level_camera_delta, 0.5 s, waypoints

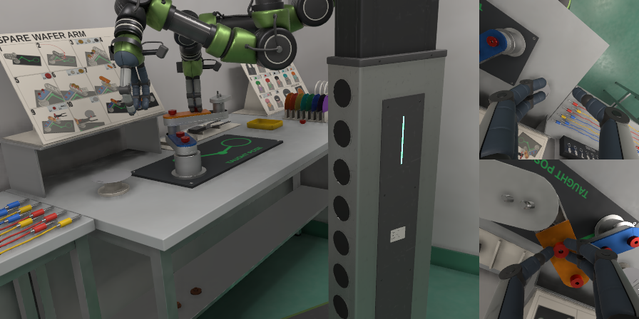R -145 242 1328, 0 100 -1, 2 -1 -100, 14, tips 0 -15 145, 12 15 146, -12 16 146. L -243 172 995, 0 100 0, -11 0 -99, 40, tips 0 29 146, 12 -28 146, -12 -28 146. Base. Camera 403, -2 30 95, 100 6 0

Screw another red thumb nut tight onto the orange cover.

R500500500500500500505t500498500i500503500m500503501 L500500500500500500514t500507500i500493500m500493500 B500500500
